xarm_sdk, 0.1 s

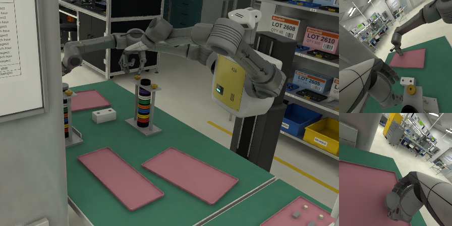R 852 -467 37, 0 0 -100, 87 -50 0, 45, tips 13 19 134, 26 80 135, 7 81 135, -11 43 66. L 562 -120 261, 0 0 -100, -77 64 0, 36, tips 14 -24 134, 26 -76 136, 7 -77 135, -11 -43 71. Base. Camera 1110 1216 755, -44 -79 -43, -89 45 9
right.set_servo_cartesian([851.9, -467.0, 36.5, 179.7, 0.1, 59.9])
right.set_gripper_position(368)
right.move_thumb(13.5, 19.5, 134.0)
right.move_index(25.8, 80.5, 135.4)
right.move_middle(6.8, 80.7, 135.4)
right.move_ring(-10.6, 43.4, 66.1)
left.set_servo_cartesian([562.2, -119.5, 260.6, -179.9, 0.1, -130.1])
left.set_gripper_position(295)
left.move_thumb(14.3, -24.2, 133.8)
left.move_index(26.0, -76.3, 135.7)
left.move_middle(6.5, -76.6, 135.1)
left.move_ring(-10.7, -43.5, 70.5)
base.move(0.0, 0.0, 0.0)

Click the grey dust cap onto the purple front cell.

right.set_servo_cartesian([833.6, -444.6, 68.4, 180.1, 0.0, 61.7])
right.set_gripper_position(247)
right.move_thumb(14.5, 34.2, 132.0)
right.move_index(24.8, 73.0, 134.3)
right.move_middle(6.8, 73.3, 133.8)
right.move_ring(-10.6, 44.4, 63.1)
left.set_servo_cartesian([596.8, -84.1, 252.8, -179.9, 0.2, -130.0])
left.set_gripper_position(297)
left.move_thumb(14.2, -24.2, 133.7)
left.move_index(26.0, -76.4, 135.6)
left.move_middle(6.5, -76.4, 135.1)
left.move_ring(-10.7, -43.5, 71.1)
base.move(0.0, 0.2, 0.0)
